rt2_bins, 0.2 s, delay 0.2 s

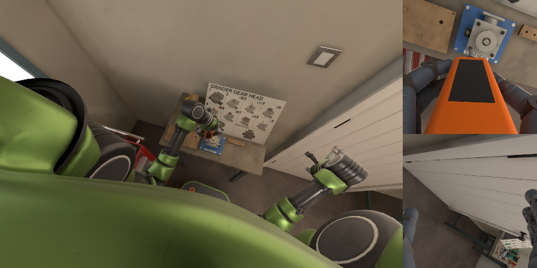R 436 -433 242, 66 -39 -64, 55 -33 77, 126, tips 0 -75 146, 12 74 147, -12 74 147. L 403 97 193, 1 1 -100, 26 -97 0, 35, tips 0 27 143, 12 -26 145, -12 -25 146. Base. Head 20 66. Camera 88 20 918, 38 14 -91, 34 -94 0

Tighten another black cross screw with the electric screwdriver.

0 128 128 128 128 128 128 0 128 128 128 128 128 128 128 128 128 128 128 127 128 128 128 214 128 128 128 128 128 128 128 128 128 128 128 128 128 128
